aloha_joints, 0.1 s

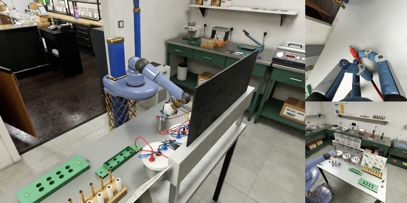R joints -140 -69 -130 84 -50 94 12, 431 -122 18, -62 -13 -78, 76 16 -63, 24, tips 0 28 100, 14 8 146, -14 8 145. Torso joints 580. Base. Camera 1104 -984 794, -56 65 -51, 75 66 2
[-2.442, -1.206, -2.270, 1.468, -0.880, 1.640, 0.210, 0.17, 0.000, 0.028, 0.100, 0.014, 0.008, 0.146, -0.014, 0.008, 0.145, 0.580, 0.000, 0.000, 0.000]

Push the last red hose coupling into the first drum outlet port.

[-2.440, -1.207, -2.270, 1.464, -0.882, 1.637, 0.207, 0.35, 0.000, 0.028, 0.100, 0.025, 0.024, 0.150, -0.025, 0.024, 0.150, 0.579, 0.000, 0.000, 0.000]
